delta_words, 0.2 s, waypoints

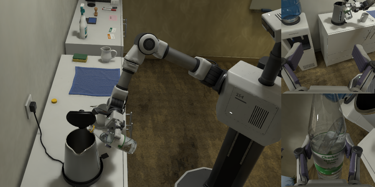R -38 843 756, 3 2 -100, -53 85 0, 57. L 501 666 439, -92 28 26, 27 1 96, 96. Camera 1061, 5 62 79, 100 -9 0

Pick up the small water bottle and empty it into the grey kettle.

R up 1 tipaway 0 close 3 L right 0
